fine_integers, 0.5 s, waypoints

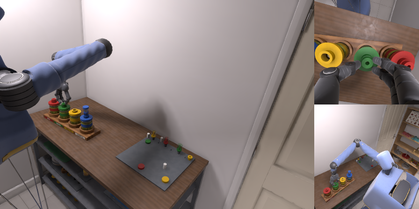R 626 215 199, 0 3 -100, 1 100 3, 30, tips 0 -27 176, 15 25 178, -15 26 178. Base. Camera -346 -1066 951, 82 38 -44, 46 -88 10
62605,21484,19871,-174,-31409,-436,3028,0,-2719,17604,1517,2548,17790,-1517,2569,17797,0,0,0

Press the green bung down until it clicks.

62685,21212,20609,-173,-31395,-414,828,0,-1620,17601,1517,1407,17790,-1517,1329,17798,-1,-4,-5
